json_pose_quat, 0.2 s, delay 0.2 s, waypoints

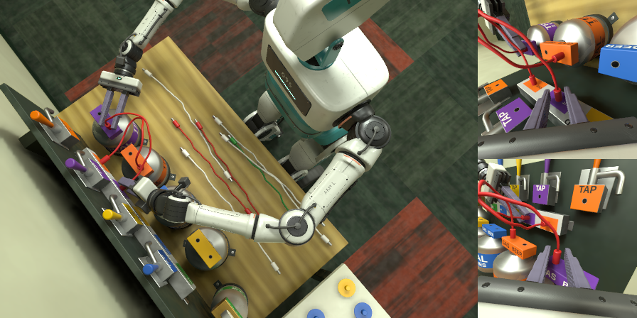R 646 -255 229, 72 69 -10, 69 -72 0, 32. L 679 -28 272, 42 -65 -63, -9 66 -74, 32. Base. Camera 485 299 1354, -12 -20 -97, -85 53 0
{"right": {"position": [0.646, -0.255, 0.229], "rotation": [0.248, -0.689, -0.276, -0.623], "gripper": 0.032}, "left": {"position": [0.679, -0.028, 0.272], "rotation": [0.177, -0.128, 0.894, -0.391], "gripper": 0.032}, "base": [0.000, 0.000, 0.000]}

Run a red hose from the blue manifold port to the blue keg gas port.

{"right": {"position": [0.626, -0.272, 0.230], "rotation": [0.249, -0.690, -0.275, -0.622]}, "left": {"position": [0.669, -0.011, 0.285], "rotation": [0.175, -0.127, 0.895, -0.391]}}
